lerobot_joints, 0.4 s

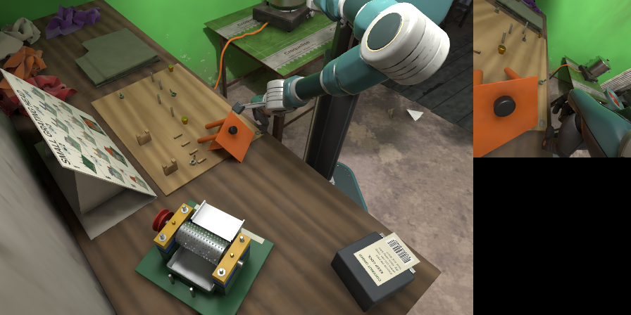R joints 102 -4 147 138 74 19 -105, 124 -327 846, -2 0 -100, -98 -18 2, 14, tips 17 26 106, 17 67 108, 7 44 74, -10 40 66, -21 39 60. Torso joints 718. Base. Camera 837 -440 1556, -64 4 -77, 8 100 -2
{"j1.pos": 101.8, "j2.pos": -4.5, "j3.pos": 146.7, "j4.pos": 138.0, "j5.pos": 74.3, "j6.pos": 19.1, "j7.pos": -104.9, "grip.pos": 15, "thumb_x.pos": 17.0, "thumb_y.pos": 26.1, "thumb_z.pos": 106.3, "index_x.pos": 17.5, "index_y.pos": 67.2, "index_z.pos": 107.5, "middle_x.pos": 6.5, "middle_y.pos": 43.7, "middle_z.pos": 73.9, "ring_x.pos": -9.7, "ring_y.pos": 40.3, "ring_z.pos": 65.8, "little_x.pos": -21.3, "little_y.pos": 39.0, "little_z.pos": 59.8, "t1.pos": 717.5, "forward.pos": 0.0, "left.pos": 0.0, "turn_left.pos": 0.0}

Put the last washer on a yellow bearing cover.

{"j1.pos": 99.0, "j2.pos": -6.0, "j3.pos": 146.9, "j4.pos": 137.8, "j5.pos": 83.7, "j6.pos": 19.3, "j7.pos": -113.2, "grip.pos": 15, "thumb_x.pos": 16.9, "thumb_y.pos": 26.0, "thumb_z.pos": 106.3, "index_x.pos": 17.5, "index_y.pos": 67.2, "index_z.pos": 107.5, "middle_x.pos": 6.5, "middle_y.pos": 43.7, "middle_z.pos": 73.7, "ring_x.pos": -9.8, "ring_y.pos": 40.5, "ring_z.pos": 65.7, "little_x.pos": -20.7, "little_y.pos": 38.7, "little_z.pos": 59.5, "t1.pos": 717.7, "forward.pos": -0.1, "left.pos": 0.1, "turn_left.pos": 0.0}
